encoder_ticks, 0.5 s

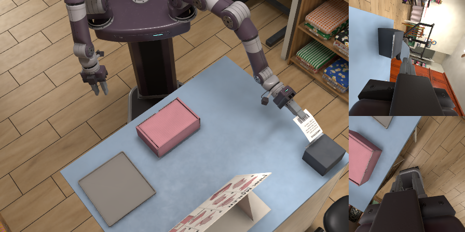R joints 3 16 18 120 24 16 -17, 412 -178 184, 18 10 -98, -13 -98 -13, 30. L joints 41 65 13 73 -5 -45 93, 591 624 159, 77 58 -27, 21 16 96, 0. Torso joints 768. Base. Camera 1498 178 1584, -55 -3 -83, 5 100 -7
2079,2233,2258,3416,2322,2233,1851,30,2509,2783,2200,2873,1991,1533,3105,0,768,0,0,2048

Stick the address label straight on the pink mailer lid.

2085,2231,2261,3415,2330,2234,1838,30,2507,2776,2203,2881,1995,1528,3102,0,768,0,-14,2072
